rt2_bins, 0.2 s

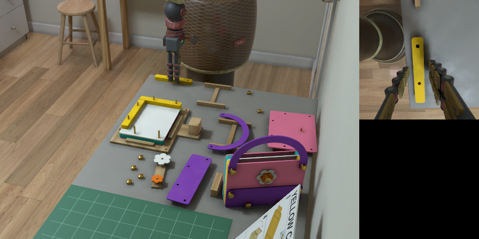R 173 -310 39, -1 2 -100, 65 -76 -2, 42. Base. Camera 1582 -1210 973, -69 45 -57, 55 84 0

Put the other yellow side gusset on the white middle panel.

0 128 128 121 128 128 128 173 128 128 128
